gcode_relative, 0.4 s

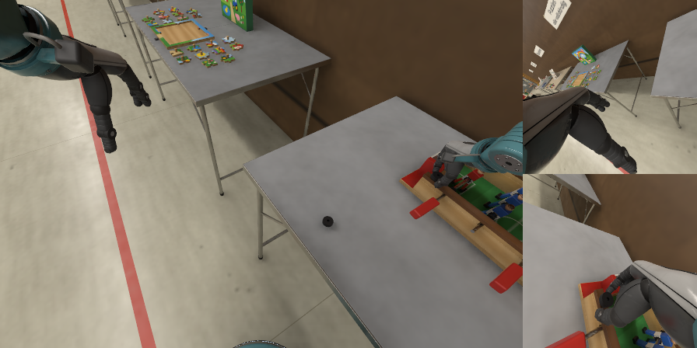R 564 -405 96, -1 0 -100, 96 -27 -1, 20, tips 15 22 124, 15 71 126, 6 44 73. L 447 244 319, -3 0 -100, -100 0 3, 96, tips 15 12 123, 21 -106 124, 4 -106 125. Base. Camera 161 6 555, 63 5 -77, 8 -100 0

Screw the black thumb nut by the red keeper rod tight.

T1 G91 G1 X0.0 Y0.0 Z0.0 A0.0 B-0.2 C31.5 S20.2
